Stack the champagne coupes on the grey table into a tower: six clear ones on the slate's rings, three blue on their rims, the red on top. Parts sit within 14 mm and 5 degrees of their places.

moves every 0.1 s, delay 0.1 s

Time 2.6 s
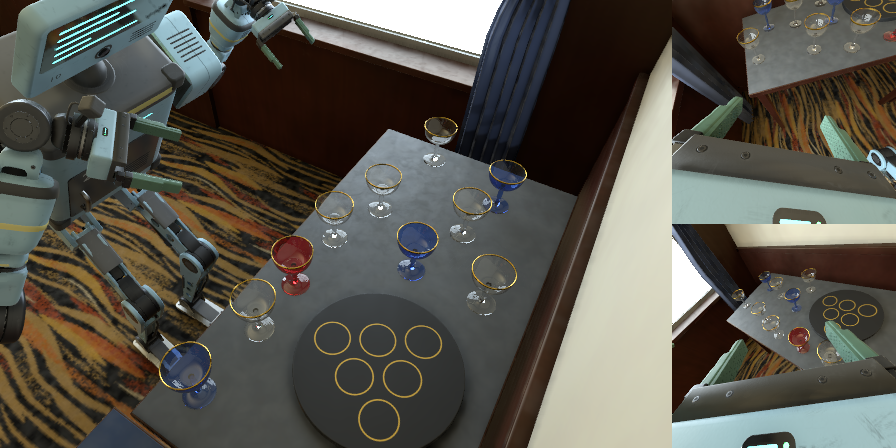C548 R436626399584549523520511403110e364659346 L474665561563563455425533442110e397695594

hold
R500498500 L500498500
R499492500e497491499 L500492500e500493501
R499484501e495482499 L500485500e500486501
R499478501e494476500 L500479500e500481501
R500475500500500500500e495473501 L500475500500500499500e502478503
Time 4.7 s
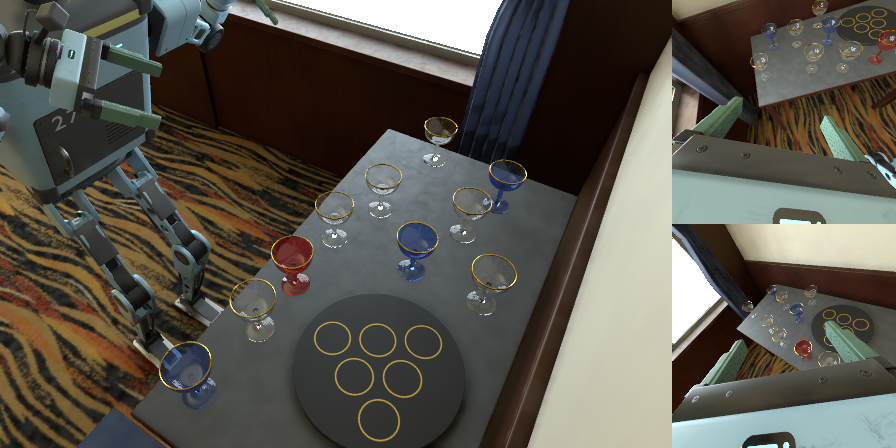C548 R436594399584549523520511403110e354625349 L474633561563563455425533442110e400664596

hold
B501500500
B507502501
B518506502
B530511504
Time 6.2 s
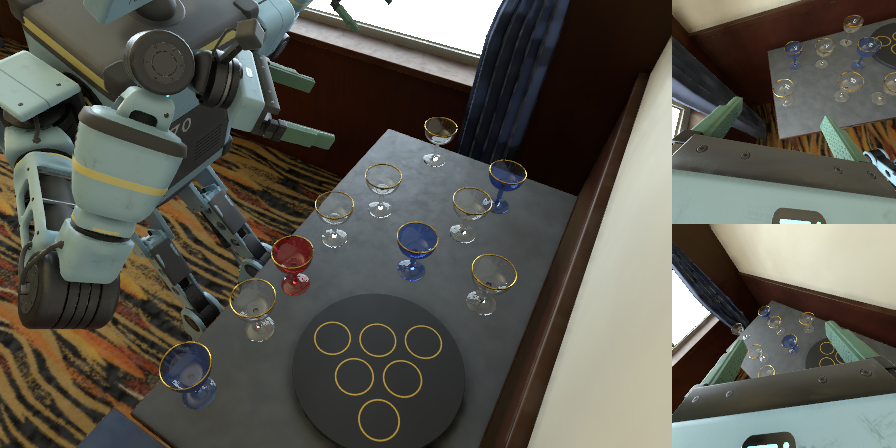C548 R498594387583549527524511404110e416624334 L528633550565563458428533439110e450664583

B516506502
hold
hold
hold
hold
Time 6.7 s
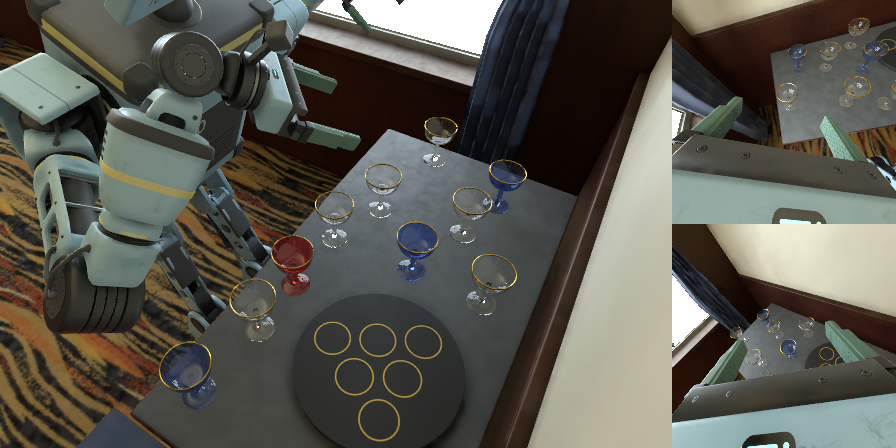C548 R503593386583549527525511404110e425624332 L533632550566563458429534438110e458664582

hold
hold
hold
hold
R501507496493500498460 L505498490501505503500
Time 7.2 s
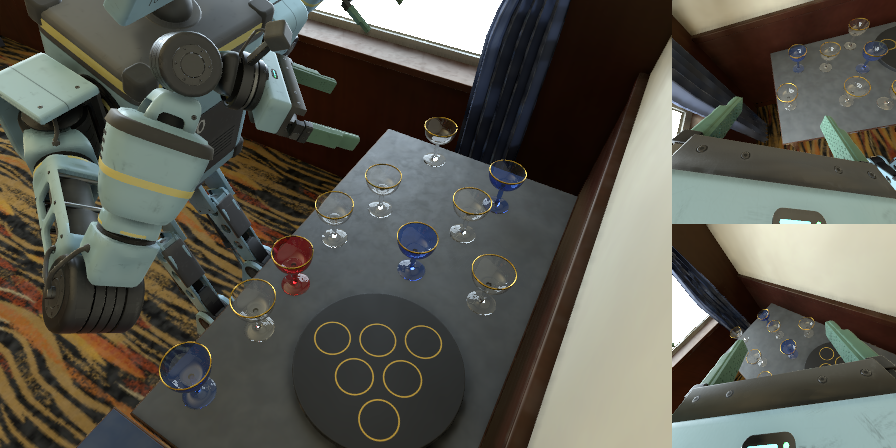C548 R504593386583549527525511404110e424624332 L533632550566563458429534438110e458664582

R502514492485500495460 L511497479501511508500
R502522487477498493460 L517499468500519513500
R500528483471496492460 L519501459498526518500
R497534480467492493469 L520504454495530521500
R493538478465488496500 L519506453491530521500
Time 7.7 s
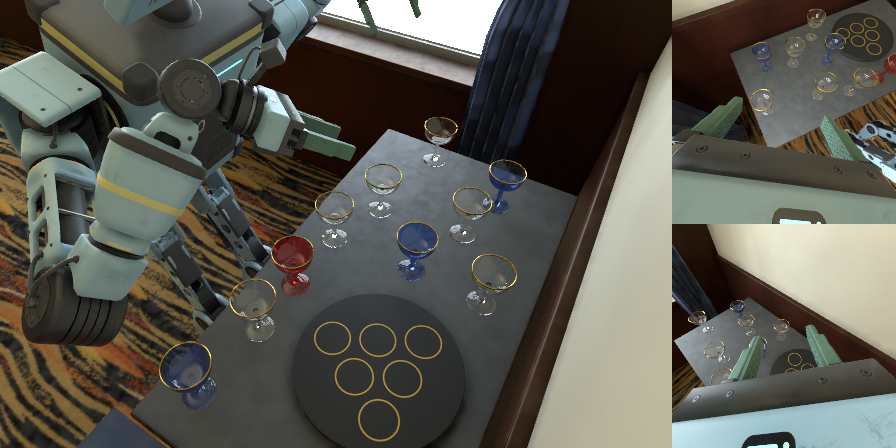C548 R504604380588547512528471408053e418628330 L540632534533574441407514466110e472652587

R489544477468484500500 L521507451485527520500
R485548477473481503500 L524507449480521517500
R481550478481479506500 L527508448475510513500e527474494
R477550480491478507500 L528509448473499509500
R472549484502480507500 L528512448473489507500
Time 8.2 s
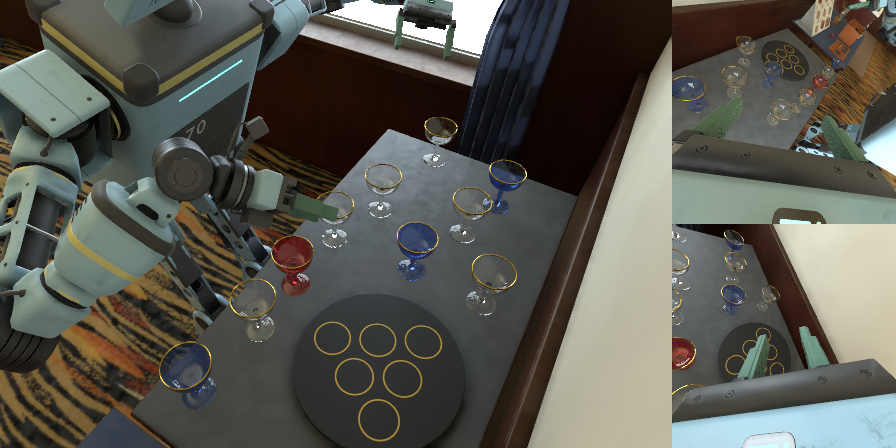C548 R496630368581556517555436446044e395634325 L553637506485551415402478505110e494633585

R468546489512483507500 L528515449475481506500
R468541494522489506500 L524521453479474508500
R470536497529495505500 L520525457482471510500
R475529498532502504500 L513531461486471513500
R483522498532508504500 L505534464490473516500
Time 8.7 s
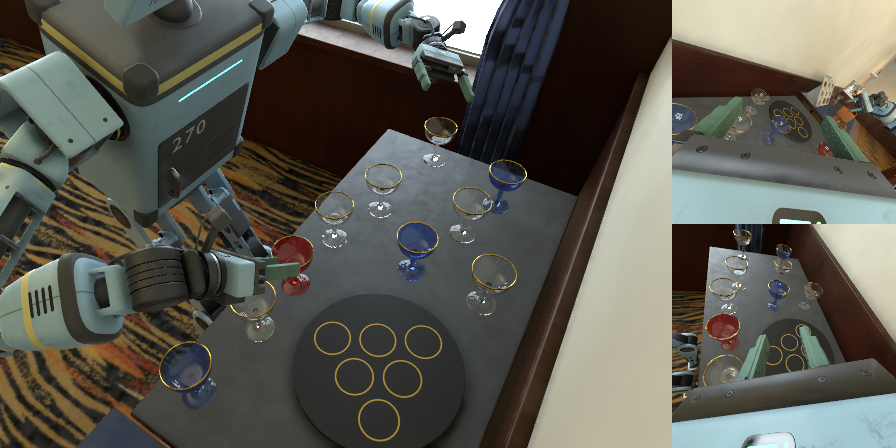C548 R480652363570550552571461441044e368637328 L566649481518514403411461478110e496635583

R490517497529511504500 L500533467493478515500
R496514496524512504500 L499528469497485512500
R500512497520512505500 L498523471499490510500
R501511497519512505500e493499503 L498520471500492507500
R502510498516512504500 L500515472502494503500
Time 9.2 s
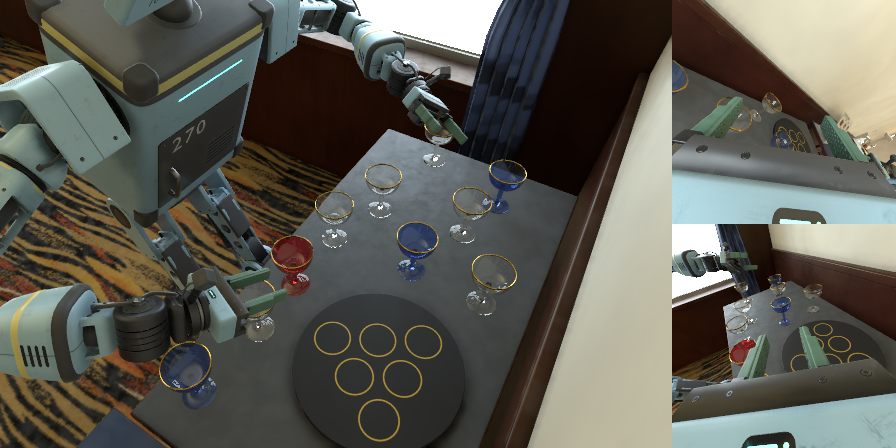C548 R477661361579529555557500418044e357637331 L567665465545515412433441455110e501642578

R504509498513512503500 L502509474504496500500e520504482
R504510499513511504500 L504508475505497499500e518507481
R504509498513511504500 L504508474505498498500e516511480
R506510500514513504500 L504507471509498496500e519510476
R509513503516515504500 L503508466513498495500e522510470
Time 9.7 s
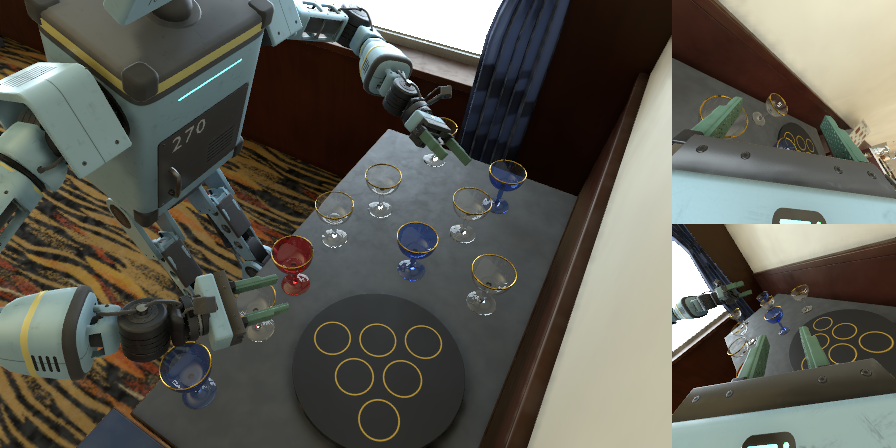C548 R479666360588522543537526411044e355638333 L569670451552521417436445446110e511647568

R510513504517517504500 L503506463516499493500e522510465
R511515509512514504500 L503507465518500494500e521508463
R511517515504508503500 L503510469520501497500e520506463
R511518519498504503500 L503511473521502498500e518504462
R510518520495503504500e522504494 L503511474521502498500
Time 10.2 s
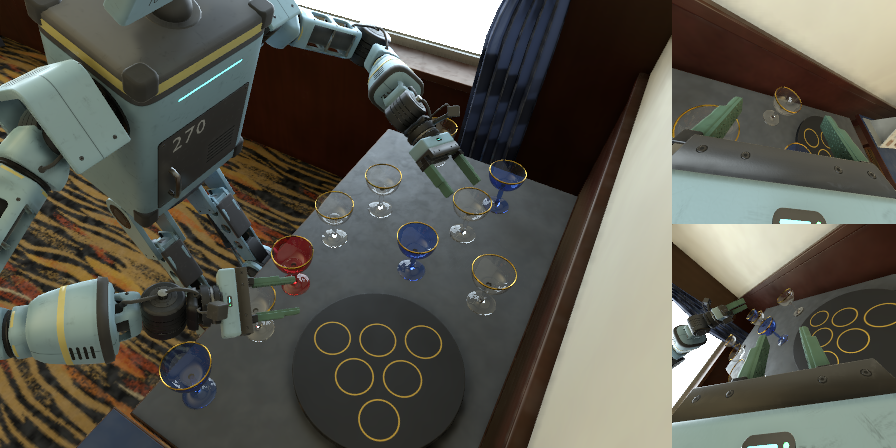C548 R485675365594521526514545412044e359643333 L571675433556541428433471432110e522652549

R510515515489502505500 L502509476521502500500
R509514510484499506500 L501509480520501503500
R510510506481497506500e524491492 L502507482520501505500
R509511503480498509500e524493493 L501508485518501506500
R507509501479500513500e529487492 L499505487515500507500
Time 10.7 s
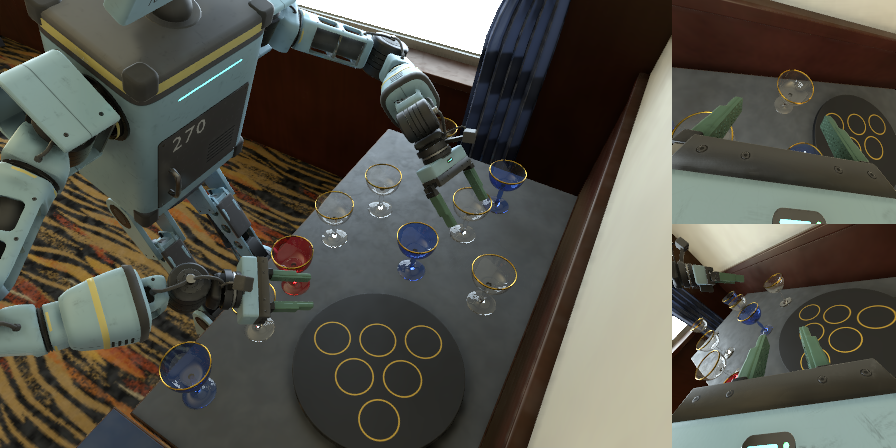C548 R490682371592536518510523403044e372642328 L573680421551568447431495428110e531649527

R503507501482500515500 L499504492510499506500
R500505501487500513500 L500499497504500502500
R498505501492500509500
hold
hold
